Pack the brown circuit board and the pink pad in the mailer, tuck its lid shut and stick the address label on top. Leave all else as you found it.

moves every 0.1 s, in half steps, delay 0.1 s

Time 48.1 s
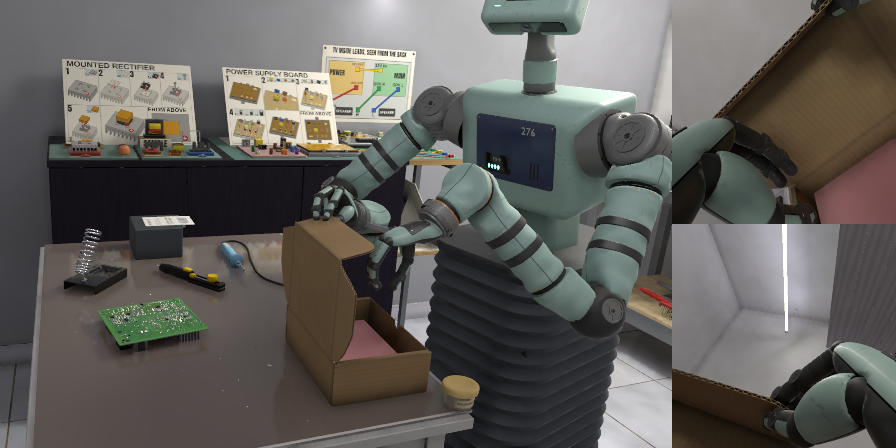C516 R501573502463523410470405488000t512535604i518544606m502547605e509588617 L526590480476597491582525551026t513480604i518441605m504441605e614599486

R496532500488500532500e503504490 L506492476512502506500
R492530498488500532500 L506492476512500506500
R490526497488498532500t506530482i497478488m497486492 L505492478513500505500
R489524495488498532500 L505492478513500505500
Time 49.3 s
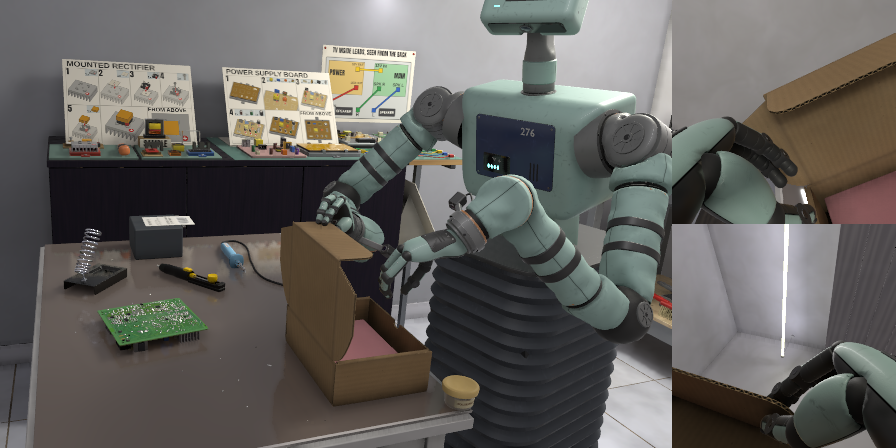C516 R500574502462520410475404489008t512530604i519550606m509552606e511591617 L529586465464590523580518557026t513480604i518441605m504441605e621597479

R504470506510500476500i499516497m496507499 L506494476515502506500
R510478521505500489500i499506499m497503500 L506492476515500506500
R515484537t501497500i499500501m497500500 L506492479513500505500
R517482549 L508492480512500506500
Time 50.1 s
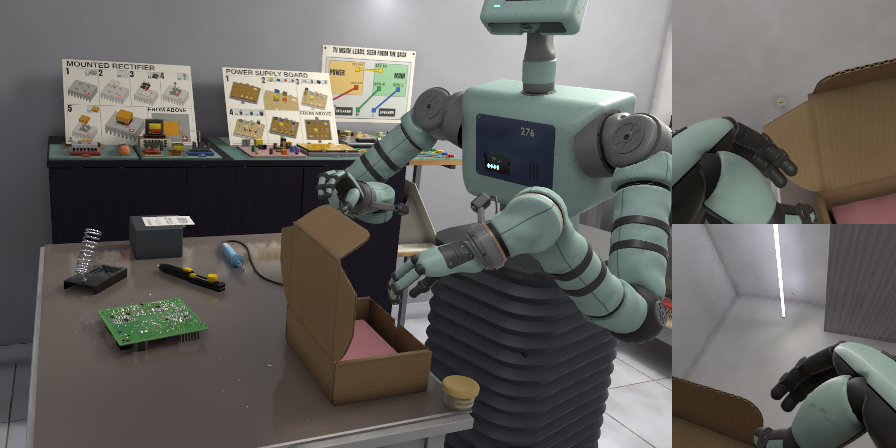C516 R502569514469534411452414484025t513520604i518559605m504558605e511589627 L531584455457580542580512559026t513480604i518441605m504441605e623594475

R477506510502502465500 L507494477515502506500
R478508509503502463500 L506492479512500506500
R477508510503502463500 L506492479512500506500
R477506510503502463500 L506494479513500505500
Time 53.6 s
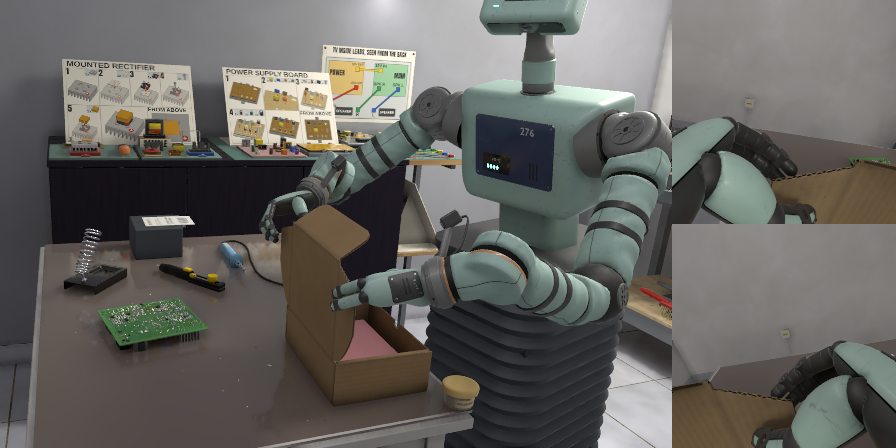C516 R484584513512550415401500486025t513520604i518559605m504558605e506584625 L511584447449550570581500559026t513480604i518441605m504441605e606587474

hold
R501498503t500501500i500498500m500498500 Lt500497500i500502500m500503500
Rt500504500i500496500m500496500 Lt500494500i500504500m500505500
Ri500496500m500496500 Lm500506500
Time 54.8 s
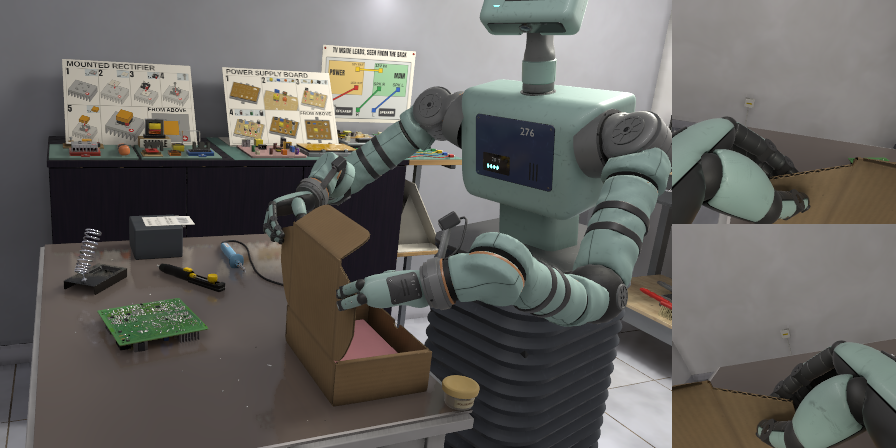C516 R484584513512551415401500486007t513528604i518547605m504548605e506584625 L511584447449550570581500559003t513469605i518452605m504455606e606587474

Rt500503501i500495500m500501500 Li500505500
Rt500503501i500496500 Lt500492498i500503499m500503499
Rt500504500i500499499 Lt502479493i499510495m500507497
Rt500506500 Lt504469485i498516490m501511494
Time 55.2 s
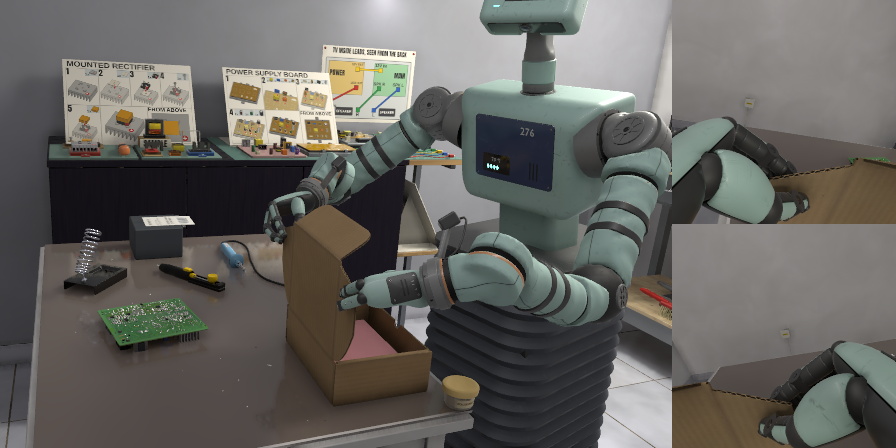C516 R484584513512550415401500486003t513531605i518544606m504548605e506584625 L511584447449550570581500559000t513469604i518457605m503455606e606587474

Rt501507498i499494498m500498499 Lt505468482i498518489m501513492
Rt502519492i498486494m500494497 Lt505469483
Rt504530484i498479489m500490495 Lm499514492
R504496502500502500500t505533481i496478487m500491495 L504496502t505470483
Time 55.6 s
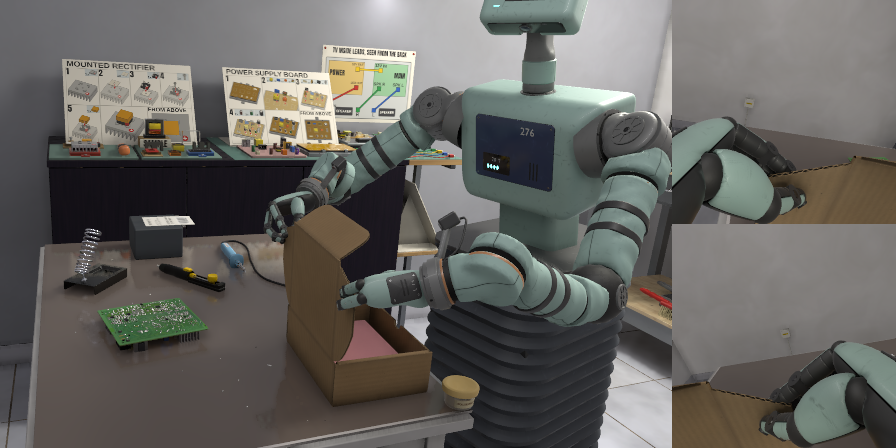C516 R484584513512551415401500486000t513532605i521541605m504544603e506584625 L511584447449550570581500559000t512466604i518457604m503455606e606587474

R508496502500508500500t505534481i494479488m501492497 L507496504500494500500
R513496505500516500500i496477487 L514498507500484500500
R520498506499524502500m501491496 L520498510500476500500
R525498504499530502500t505532482e537540463 L520498513500470500500
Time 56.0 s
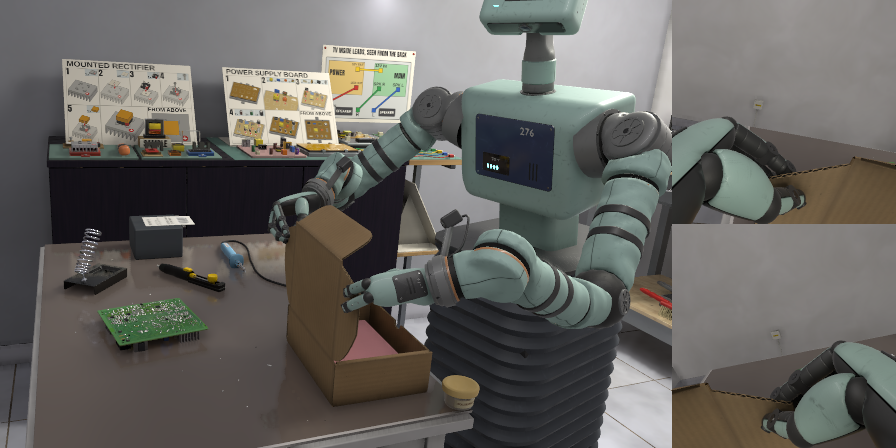C516 R486584513505551414400501495000t512534604i518542606m505545604e508587623 L512584448444550566576500565000t512466604i518457604m502455606e608589476

R526498502500532500500 L519498516500468500500
R527498500500532500500 L519498519500468500500
R529498497500534500500 L518500523500466500500
R530498493499536502500t507531482m500489494e571540431 L515500528502466501500e511530548
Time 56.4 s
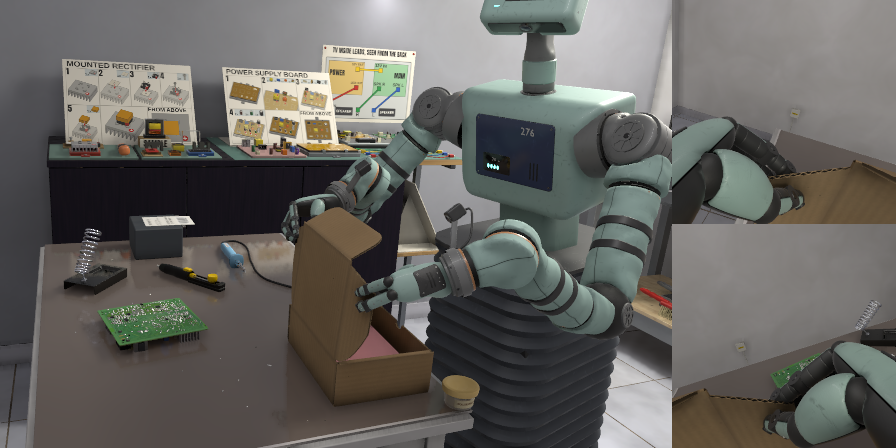C516 R491584514481551416403500522000t510534604i518542605m504546605e521599611 L517584451428551547555500584000t510465604i518457604m502454606e615599486

R532500490499530502500e575534433 L513500531502468501500e513524540
R533500483500524500500 L509500534500470500500e513520536
R532502481500522500500 L506500537500470500500e508518538
R531504480500520500500 L506502537500470500500e504516540
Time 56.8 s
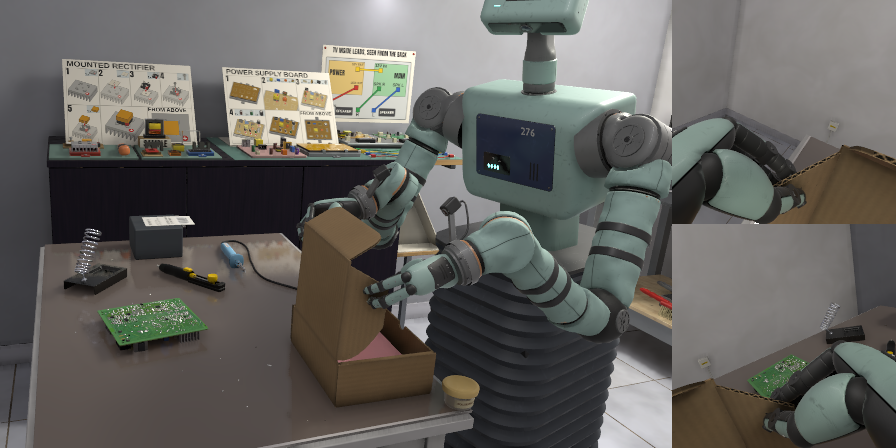C516 R496584513464550422409500542000t512535604i518543606m505545604e535604599 L520585456418550528532500595000t513466604i518455604m502457605e619604494

R531506480500520500500 L505504539500472500500e501516541
R529506479500518500500 L504506540502474501500e498512539
R528510481501512498500 L503510538503480499500e501510532
R528514485499506497500 L507514535502488501500e510510523
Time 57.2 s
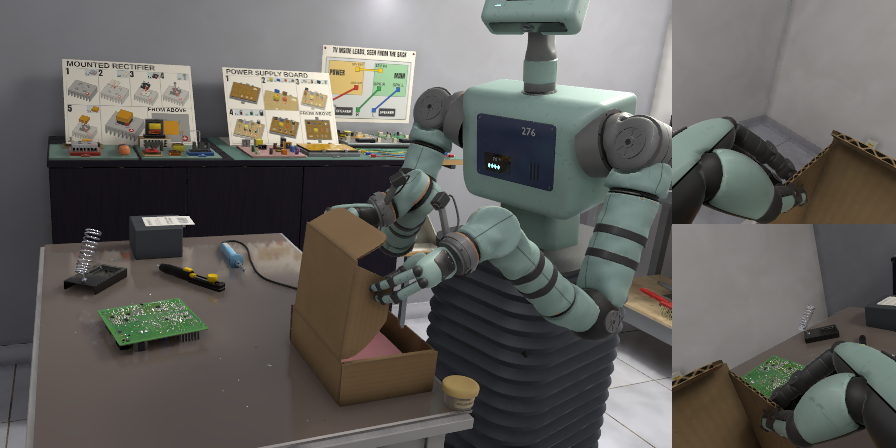C516 R502585510452550428417500555000t514534604i518545606m505544604e544605591 L522585461414550509511501599000t514465604i518454605m502455605e619607503

R531520491496498498500m499491496 L513522531503496508500t503470483m503512494e537512510
R534528495494490499500 L520530531505502516500e564512497
R537536499492488498500 L524540528505506521500e581508492
R536542500493486496500 L525548526505508525500e584506498
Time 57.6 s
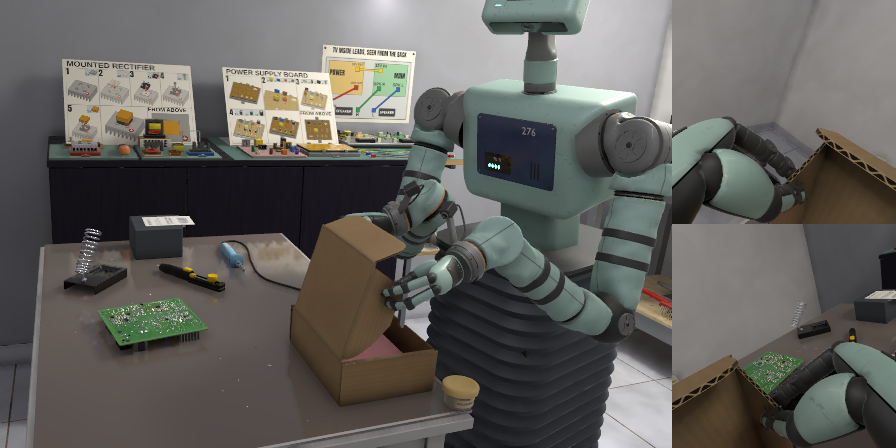C516 R509590512451546426417501555000t514535604i519547607m504547605e547607595 L528590465408539504505502600000t514464603i518452605m500454606e632609504

R532548499493484496500 L523554525507508526500e573506515
R527552500493486496500 L519556521506508523500e556506531
R522552500493488496500 L511558517507506522500e544504529
R519550498494490499500e506506532 L509558514507506522500e532500525
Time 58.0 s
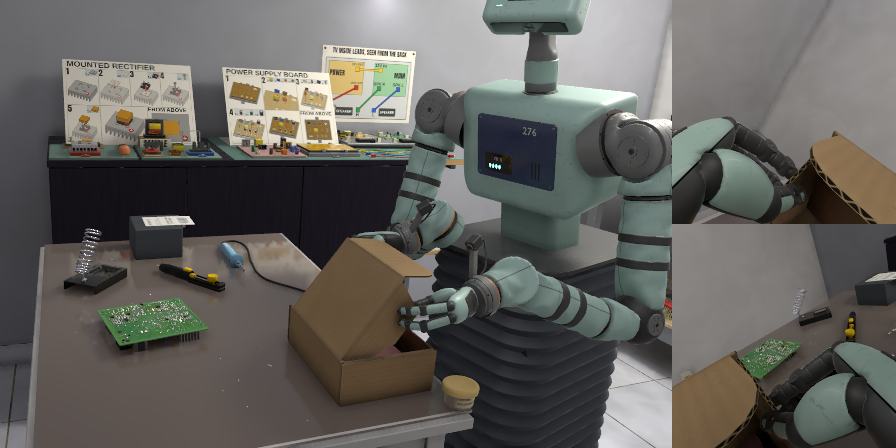C516 R515600514454541421414503551002t513534604i519548607m503548606e548609604 L534599467402519505505502600000t513464603i519452605m500451607e645611512

R514544498496492500500e518508527 L506554510506508519500
R510536498e519506523 L504546506506508514500
R505522498e510504516 L497530505
R504510497500492496500 L495516504
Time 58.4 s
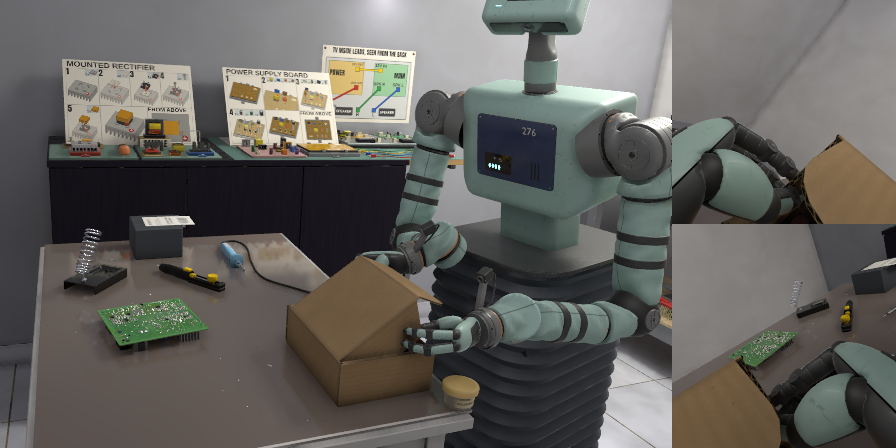C516 R517607515454539420414502551002t512532604i519548607m503547606e552610608 L536606468400506506506502600001t512465603i519453605m500450608e647612520

R503504495
hold
Rt505526488i497477490m501491495 Lt504477489i498516493m504514493
R500502496500490496500t502509497i499492498m500497499 L496508500504508497500t501492497i499506498m502505498
R498502499500488496500t500499500i500501500m500501500 L495508497504512497500t500501500i499500500m499500500
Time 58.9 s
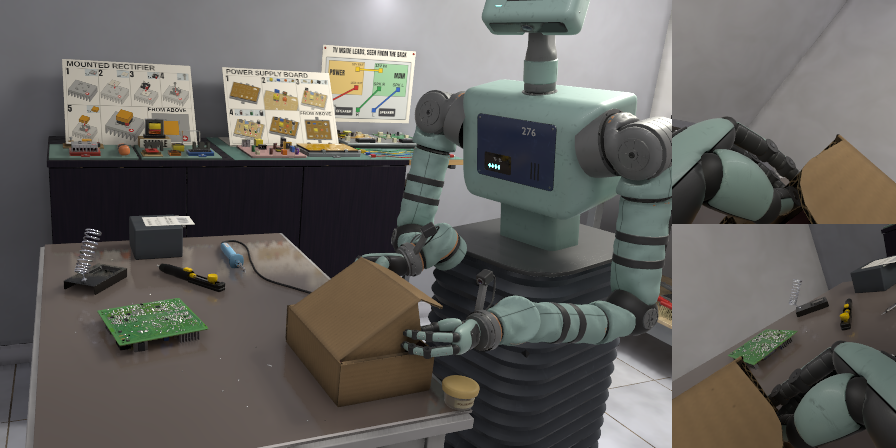C516 R517607515454539420414503551003t512532604i519548607m504547606e553611609 L536607468400506506506501600001t513465604i520453605m502450608e646612520

R499500502501488498500t500499500 L497504496502514496500t499501500i499499500m498498500
R498496504501490498500t500500499i500502500m500503500 L500500496500512496500t499501500i500498500m498498500
Rt500500499i500502500m500503500 L500498496500510496500t499500499i500498499m499497499
R500496504500494500500t500497499i500507500m500506500 L504498497t499503499i500494500m500494499
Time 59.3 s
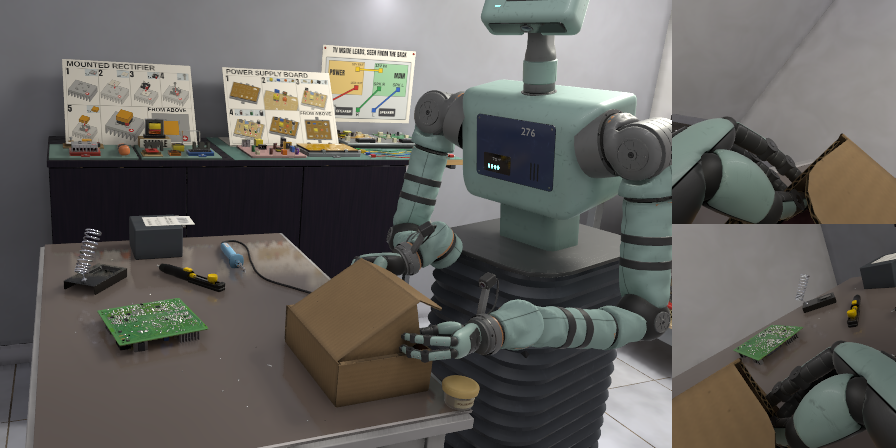C516 R516607515459539418411504546010t512527605i519550607m503549606e550611611 L536607468401507513513500599008t513470605i519451605m500448608e650611512

R507496508500496500500t501495499i500510498m500506500 L509498500t500506500i499492500m502494499
R517496511t501495499i499505498 L517498506t500507500i499496501m502497499
R535496516t501496500i499501499m500502500 L533496515500502500500i499499500m503500499
R544494520t500503500i499493499m500496499 L545494517i499499500m502500499
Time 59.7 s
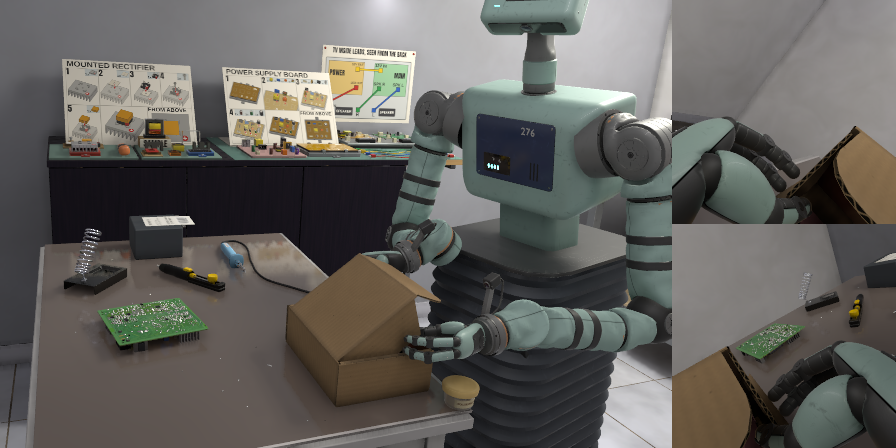C516 R519607517461540417410504544021t512522604i519557606m503555606e553611613 L538607468401508515515500599020t512476604i518444606m502443606e655610512

R529494526i499494500m500494500e512502520 L547492497t500506500i500494500m501495499
R509492531i500494500m500494500 L539488473498502499500i500494500
R494490538501500498500t500504500i500495500m500495500 L525486464490506497500
R483488543502498496500 L515484467482510495500
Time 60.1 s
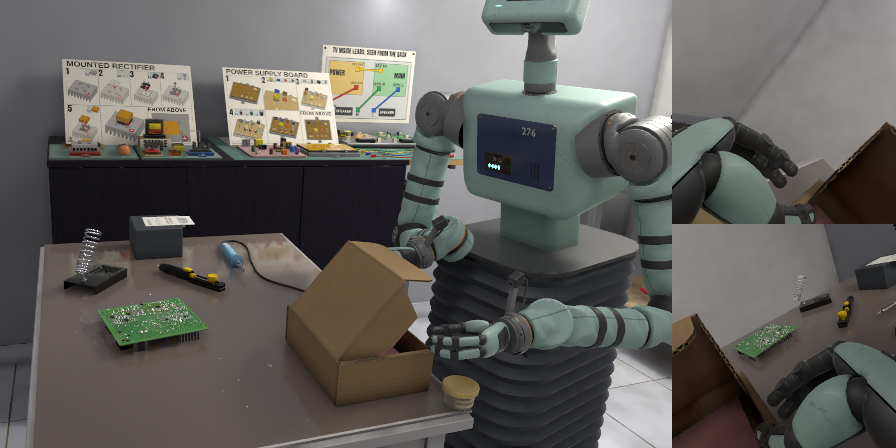C516 R524606522461539417410504544013t512525604i518552606m503550606e555611617 L547606467402508516516500599028t512481604i518440606m503440605e662607509

R468486531503496490500t500503501e504498527 L506482476476514494500
R453484516505496487500t500503501 L497480483472516493500
R449482508506494485500t500504500i500499500 L495478488471518492500
R447478502506492483500t500504498i500497499m500499499 L493478492469518491500
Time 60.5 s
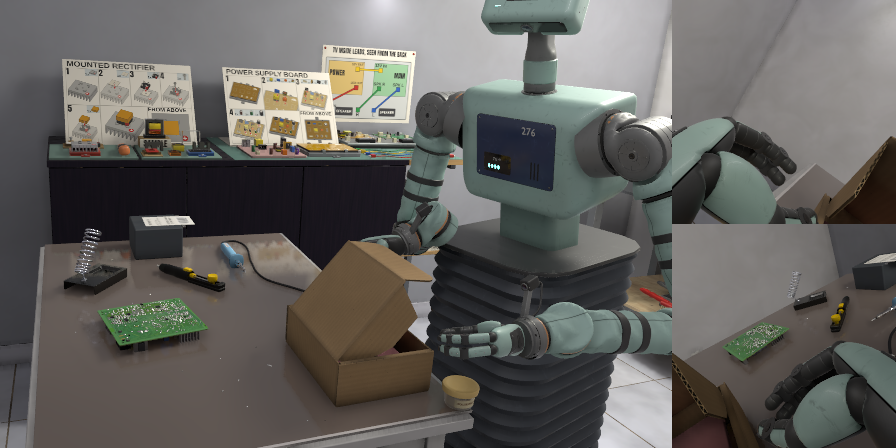C516 R516603528467545417409510541006t513529605i518548605m503547605e553611622 L548602461405518525528519594032t512483604i518439605m503439605e666600492

R447476498508494484500t500502500i500499500m500501500 L492476494471516492500
R452474493508494484500m500501500e472496463 L492470498471518492500
R454472490506494483500e459492461 L493470501471518492500
R455472486506494483500i500501500e463490454 L494470504471516492500
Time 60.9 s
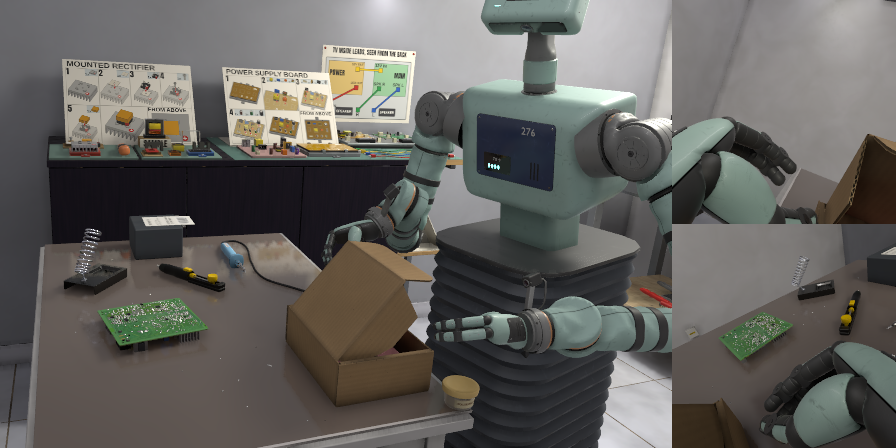C516 R505599527479553418409520537003t513531605i518547605m503548605e546610615 L547598459410531532542537583032t512483604i518439605m503439605e667591479

R458472481506494483500e472490445 L492468507471518490500
R462474478506492483500 L492466507471518490500
R466480474508492484500m500499500 L493466505471518492500
R471486469507494486500e467480447 L493468505471518492500
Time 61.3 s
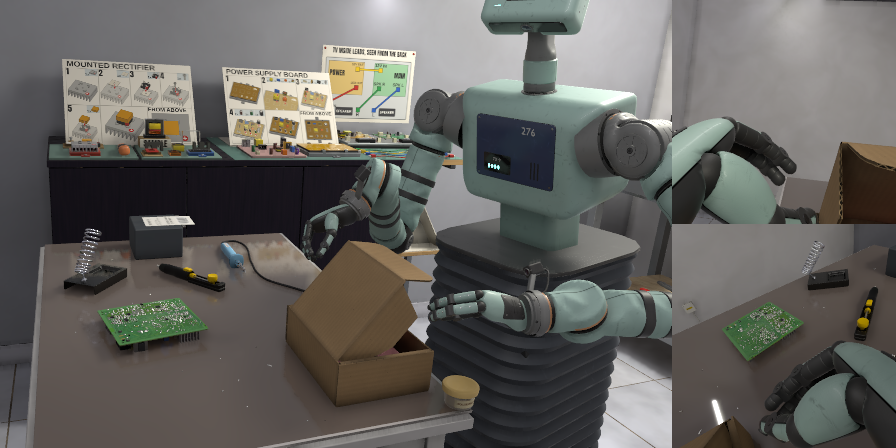C516 R496594522491560420411530533003t513531605i518547605m503548605e541607602 L545592460417544534555551567032t512483604i518439605m503439605e666579466

R474492467506494485500e463476454 L493470505471518492500
R476496463506494483500e462474460 L492468507471518492500
R483502460506494483500e457470465 L494468508471518492500
R486510457506492483500e465472467 L495472506471518492500
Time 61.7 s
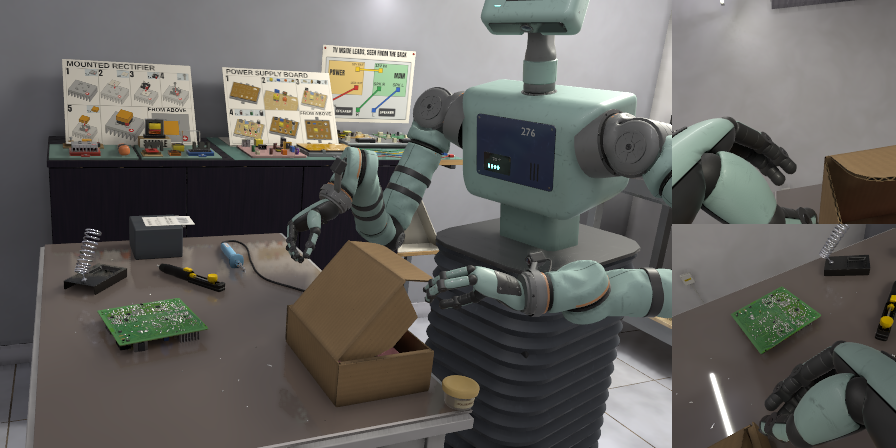C516 R491593513503564423413540530003t513531605i518547605m503547605e532601593 L543586461425557534566560546032t512483604i518439605m503439605e664565457

R490516454506492483500e476476463 L495472504471518492500
R493518452506494485500e481474463 L495472504471518492500
R495522453506494485500e473472470 L495474506471518490500
R496524455506492483500e465468475 L495472506471518490500
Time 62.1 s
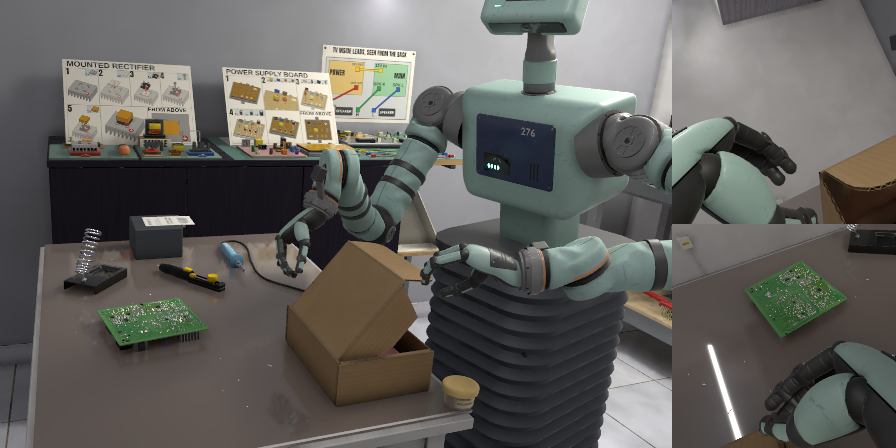C516 R489598502515567427418549528003t513531605i518547605m503547605e527595585 L542581462433569529574563522032t512483604i518439605m503439605e660551451

R494526459506492483500e470468476 L495472506471518492500
R496526460506494483500e473464475 L494474508471518492500
R499526463505494482500e469462477 L495476509471518492500
R499526468506494485500e470462480 L495476509471516490500
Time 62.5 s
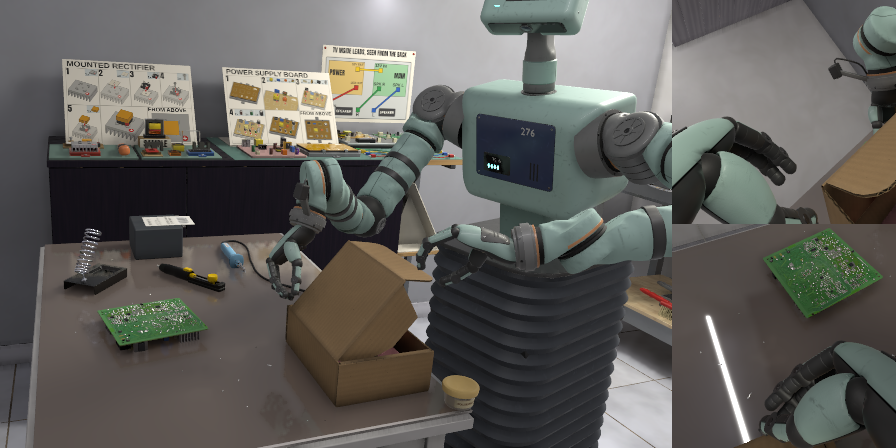C516 R488604492528568432424559527003t513531605i518547605m503547605e520587580 L541577462441578520580560498032t512483604i518439605m503439605e655536447

R499522475504494488500e476468481 L496480507477512493500
R497516483503496490500e483474485 L497484505483510494500
R499508493 L500490504491506495500
hold
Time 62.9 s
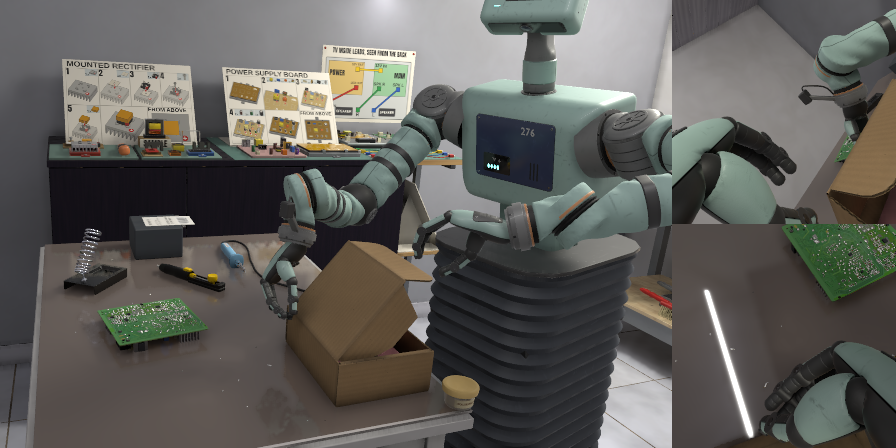C516 R488609487537567436428564526003t513531605i518547605m503547605e517582577 L540574463447584513582555482032t512483604i518439605m503439605e652526447

hold
hold
hold
hold
R500496504 L498496504
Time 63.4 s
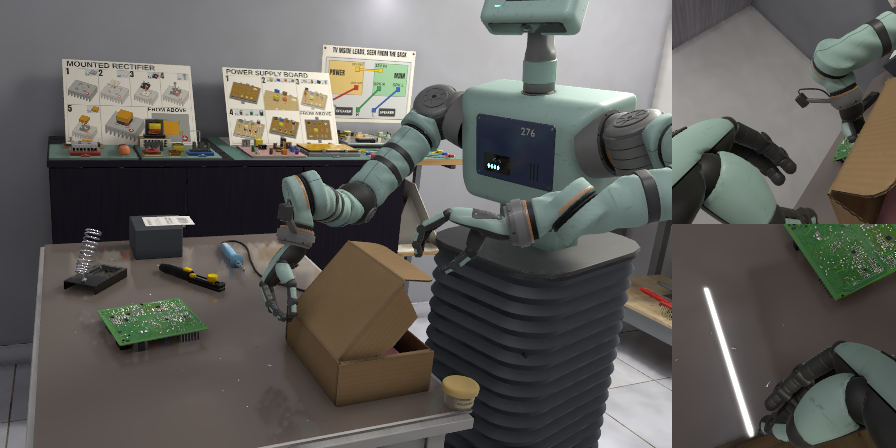C516 R488609487537567436428564526003t513531605i518547605m503547605e517582577 L541574463447584513582554481032t512483604i518439605m503439605e651526447

hold
L500496504
hold
hold
R503500504 L490496524499494502500
